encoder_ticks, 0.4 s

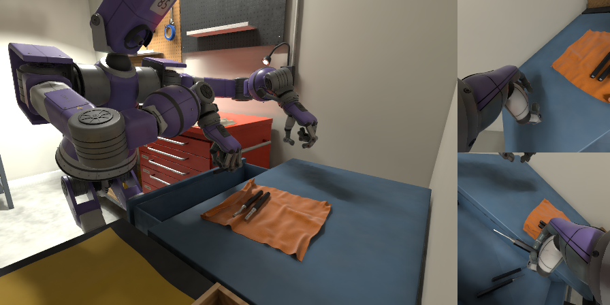R joints 103 4 -79 109 46 -103 84, 425 121 903, -13 -2 -99, 98 16 -13, 2, tips 18 34 107, 18 56 109, 6 45 63, -10 43 56. L joints 110 70 -73 106 71 -65 30, 559 306 962, 0 0 -100, -99 14 0, 15, tips 17 -25 106, 17 -68 108, 7 -44 75, -10 -40 66. Torso joints 373. Base. Camera 865 -380 1156, -62 73 -28, 76 65 1
3221,2098,1145,3287,2567,875,3009,2,18,34,107,18,56,109,6,45,63,-10,43,56,3295,2845,1223,3254,2853,1305,2389,15,17,-25,106,17,-68,108,7,-44,75,-10,-40,66,373,0,0,2048

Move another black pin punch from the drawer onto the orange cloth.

3302,2146,1169,3042,2720,987,2829,0,18,43,102,20,46,101,6,46,62,-10,42,56,3295,2845,1223,3254,2853,1305,2389,16,17,-25,106,17,-68,108,7,-44,75,-10,-40,66,373,0,0,2048
